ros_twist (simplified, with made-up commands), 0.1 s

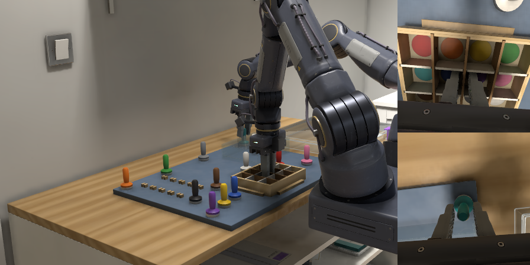R 697 -241 62, 15 0 -99, 0 -100 0, 28. L 403 12 40, -1 0 -100, 4 -100 0, 14. Base. Camera -535 1257 575, 67 -70 -25, -73 -69 -4

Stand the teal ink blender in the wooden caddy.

right_twist: {linear: {x: 0.002, y: 0.002, z: -0.005}, angular: {x: 0.00, y: 0.00, z: 0.00}}
right_gripper: {position: 0.012}
left_twist: {linear: {x: -0.003, y: 0.006, z: 0.002}, angular: {x: 0.00, y: 0.00, z: 0.00}}
left_gripper: {position: 0.014}
cmd_vel: {linear: {x: 0.000, y: 0.000}, angular: {z: 0.00}}
